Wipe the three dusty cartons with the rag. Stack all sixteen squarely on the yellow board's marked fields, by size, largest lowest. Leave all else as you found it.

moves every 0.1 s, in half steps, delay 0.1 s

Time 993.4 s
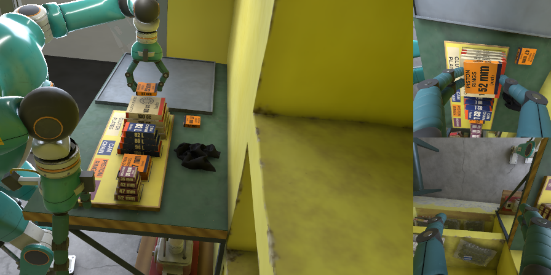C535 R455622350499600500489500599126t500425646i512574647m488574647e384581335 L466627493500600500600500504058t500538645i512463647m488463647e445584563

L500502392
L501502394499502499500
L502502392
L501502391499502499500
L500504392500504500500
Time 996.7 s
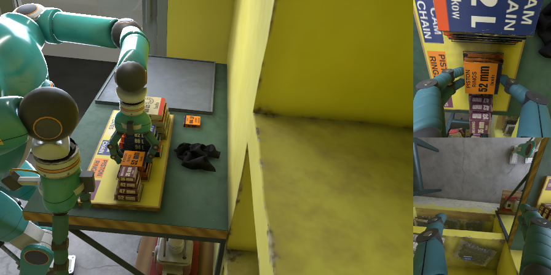C535 R455622349499600500489500599126t500425646i512574647m488574647e384580335 L466648436500600500600500500063t500541645i512461647m488461647e450592508

Lt500508500i500493500m500493500
Lt500506500
Lt500504500i500496500
hold
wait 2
L500496500
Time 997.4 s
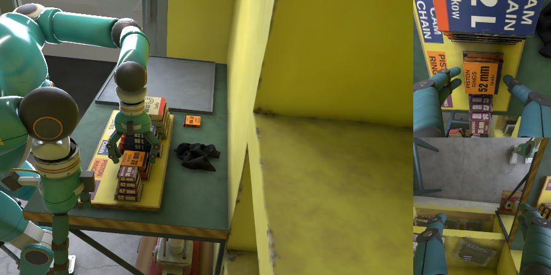C535 R455622350499600500489500599126t500425646i512574647m488574647e384580335 L466648436500600500600500500076t500547646i512454647m488454647e450592508

L500488500
L501478501
L503460506
L508444515
L519432535
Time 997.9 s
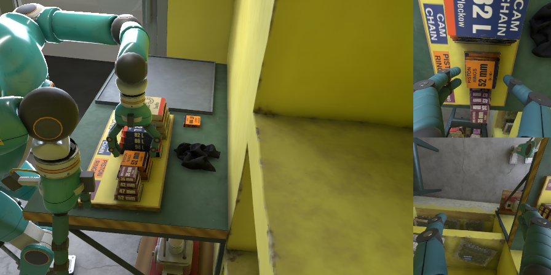C535 R455622349499600500489500599126t500425646i512574647m488574647e384580335 L467640437500600500600500500076t500547646i512454647m488454647e449587510

L531432557
L540450574
L545474586
L550490593
L550496593
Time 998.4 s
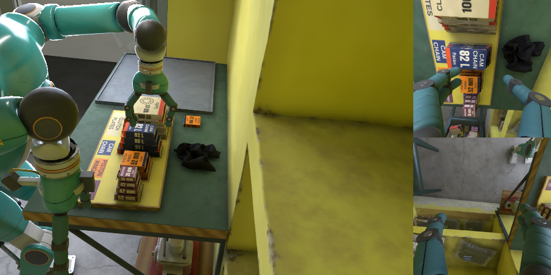C535 R455622349499600500489500599126t500425646i512574647m488574647e384580335 L476629455500600500600500500076t500547646i512454647m488454647e451582522

L550498593
L550500593
L551500592
L551502592
L551510592
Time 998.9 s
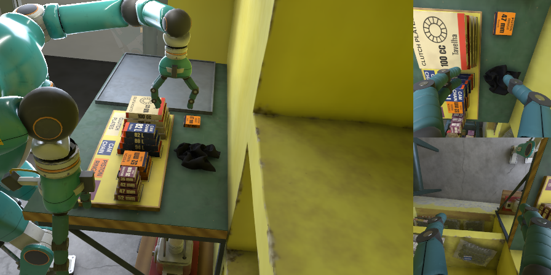C535 R455622349500600500489500599126t500425646i512574647m488574647e384581335 L491628483500600500600500500076t500547646i512454647m488454647e450583544

L547524588
L539550575
L532570560
L525576546
L519564535
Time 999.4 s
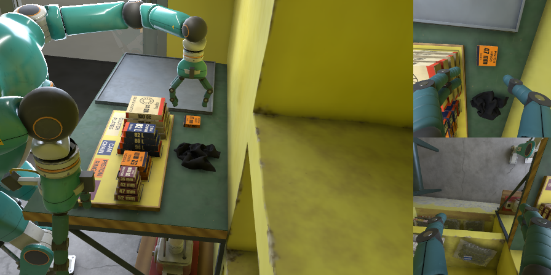C535 R455622350499600500489500599126t500425646i512574647m488574647e384581335 L501642502500600500600500500076t500547646i512454647m488454647e449591554

L513546524
L508532515
L504516507500502500500
hold
hold
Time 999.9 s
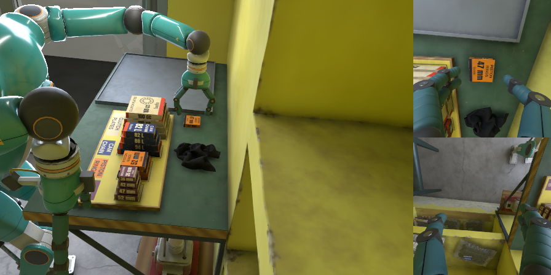C535 R455622349499600500489500599126t500425646i512574647m488574647e384580335 L503650506500600500600500499076t500547646i512454647m488454647e448595556

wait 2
L500510500t500498500i500501500m500502500
L499522501t500492500i500506500m500506500
L497532500t500497500i500502500m500502500
L499536501t500490500i500508500m500507500
L500530500t500502500i500499500m500499500
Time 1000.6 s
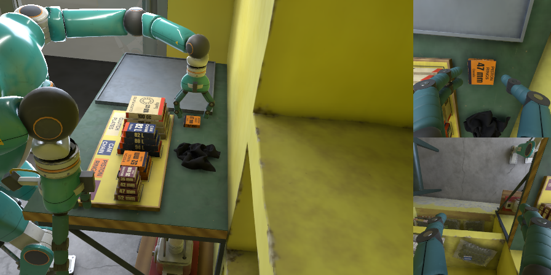C535 R455622350499600500489500599126t500425646i512574647m488574647e384580335 L503655506500600500600500499068t500542646i512457647m488457647e448598557

L500518500i500499500m500499500
L500508500
hold
hold
hold
Lt500492500i500508500m500508500
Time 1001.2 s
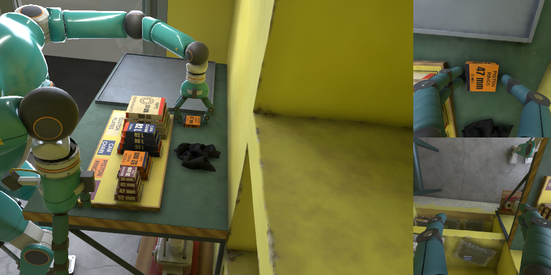C535 R455622350499600500489500599126t500425646i512574647m488574647e384580335 L503658506500600500600500499070t500544646i512457647m488457647e448599557

Lt500488500i500512500m500512500
Lt500488500i500512500m500512500
Lt500498500i500502500m500502500
Lt500493498i500505499m500504499
Lt500486497i500510498m500509498
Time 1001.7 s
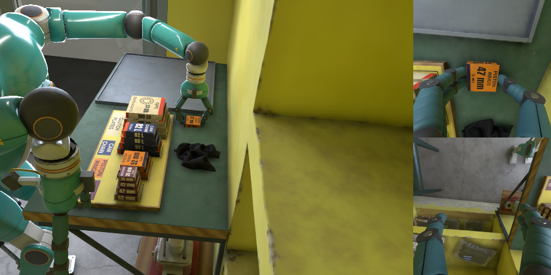C535 R455622349499600500489500599126t500425646i512574647m488574647e384580335 L503658506500600500600500499054t500536646i512465647m488465647e448599557

Lt500482495i500513497m500513497
Lt500483496i500513497
Lt500482496i500515497m500515497
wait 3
L500498500
hold
L500492500
L499482499
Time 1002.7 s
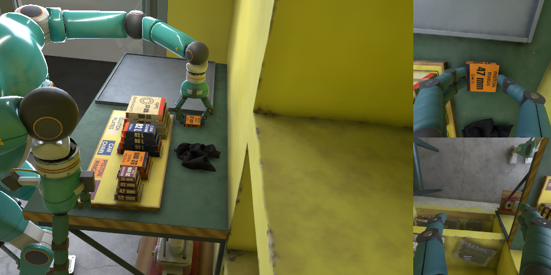C535 R455622350499600500489500599126t500425646i512574647m488574647e384580335 L503658506500600500600500499051t500534645i512466646m488466646e448599557

L497464492
L492448482
L483436468
L475426454
L469422443500498500500
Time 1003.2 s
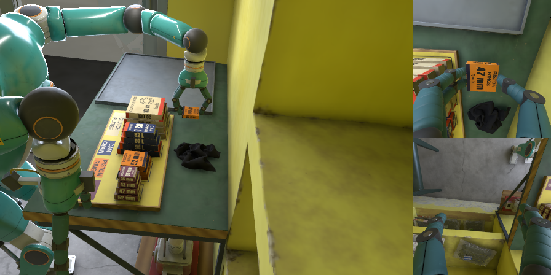C535 R455622350499600500489500599126t500425646i512574647m488574647e384580335 L499643499500600500600500499051t500534645i512466646m488466646e449592554

L467426436
L464438430
L459452423
L456468415
L455486411
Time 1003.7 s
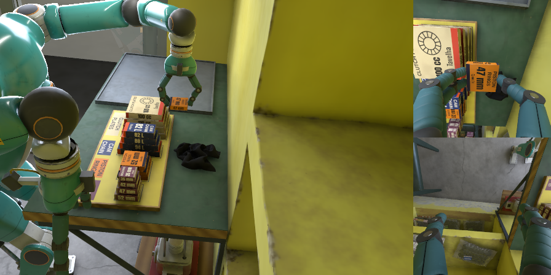C535 R455622350499600500489500599126t500425646i512574647m488574647e384580335 L489628479500600500600500500051t500534645i512466646m488466646e451583541

L453498409
L452500408
L452502411
L452502411
L453508409
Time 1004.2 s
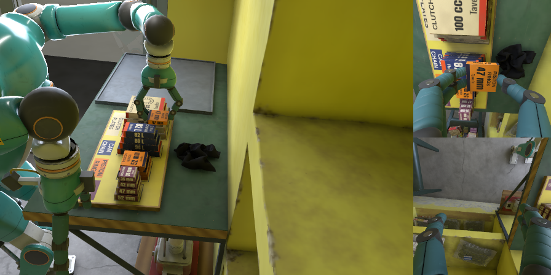C535 R455622350499600500489500599126t500425646i512574647m488574647e384580335 L476628455500600500600500500051t500534645i512466646m488466646e451582523

L456518412
L461532425
L470546444
L480546462
L487536476
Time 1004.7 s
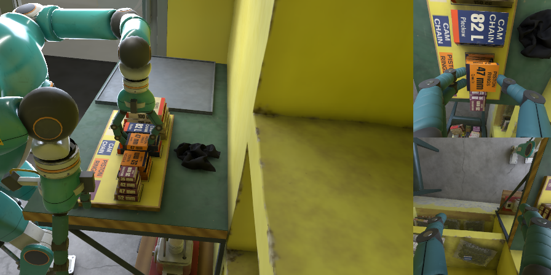C535 R455622349499600500489500599126t500425646i512574647m488574647e384580335 L467636437500600501600500500051t500534645i512466646m488466646e449585510

L493520487
L497508494
hold
hold
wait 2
L499514504
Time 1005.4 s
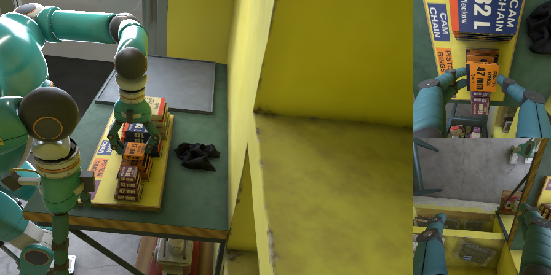C535 R455622349499600500489500599126t500425646i512574647m488574647e384580335 L466639435500600500600500500051t500534645i512466646m488466646e449587507

L497528506
L499528504
L500516503
L500506500
hold
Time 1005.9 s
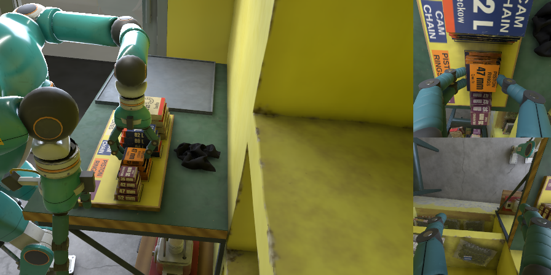C535 R455622350499600500489500599126t500425646i512574647m488574647e384580335 L466644436500600500600500500051t500534645i512466646m488466646e449590508

hold
Lt500491498i500508499m500507499
Lt500499500i500501500m500501500
Lt500502500i500498500m500498500
Lt500502500i500497500m500497500
Lt500503500i500496500m500496500
Lt500508500i500492500m500492500
Li500494500m500494500
hold
Li500498500m500498500
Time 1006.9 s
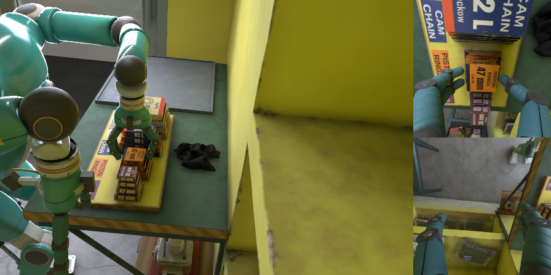C535 R455622349499600500489500599126t500425646i512574647m488574647e384580335 L466645436500600500600500500067t500543645i512458647m488458646e449590508

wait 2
L500498500
L500492500
L500484500
L502470504
L502452513
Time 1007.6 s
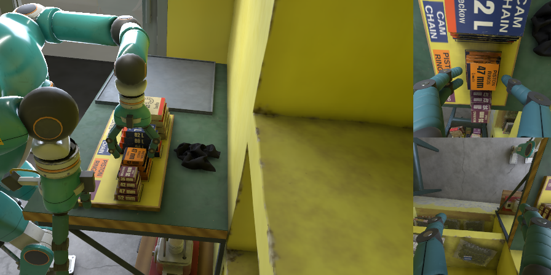C535 R455622349499600500489500599126t500425646i512574647m488574647e384580335 L466642436500600500600500500070t500544645i512457647m488457646e449588508

L500440533
L500438558
L502440582
L503446593
L504454595
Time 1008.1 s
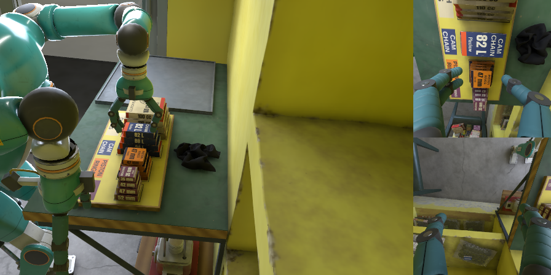C535 R455622350499600500489500599126t500425646i512574647m488574647e384580335 L466626450501600500600499500070t500544645i512457647m488457646e451580524

Re500502500 L503458596e493468589
L503462590e484458584
L504468578
L502476559
L501488542
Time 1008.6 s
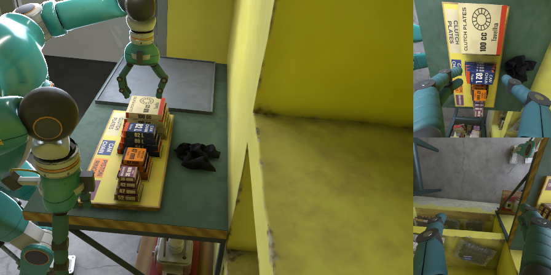C535 R455622350500600500489500599126t500425646i512574647m488574647e384581335 L467616474501600500600499500070t500544645i512457647m488457646e448573545

L501492525
hold
hold
hold
hold
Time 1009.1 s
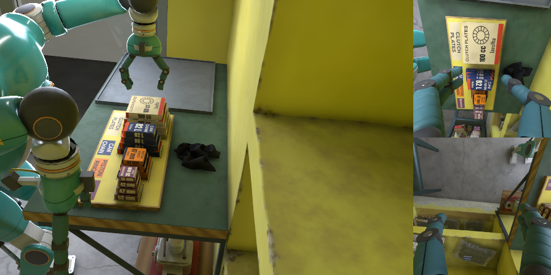C535 R455622349499600500489500599126t500425646i512574647m488574647e384581335 L467615478500600500600500500070t500544645i512457647m488457646e447573548

hold
hold
hold
hold
hold
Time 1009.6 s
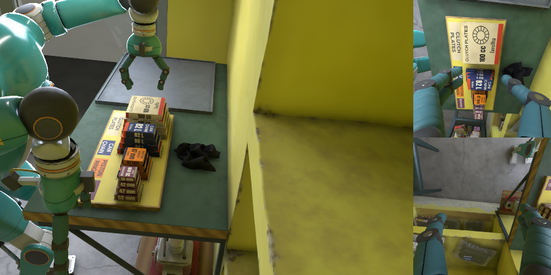C535 R455622349499600500489500599126t500425646i512574647m488574647e384581335 L467615478500600500600500500070t500544645i512457647m488457646e447573548

hold
hold
hold
hold
hold
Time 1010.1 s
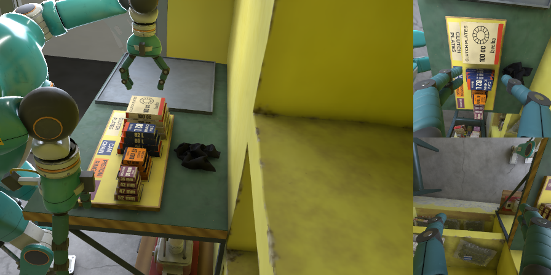C535 R455622350499600500489500599126t500425646i512574647m488574647e384581335 L467615478500600500600500500070t500544645i512457647m488457646e447573548

done
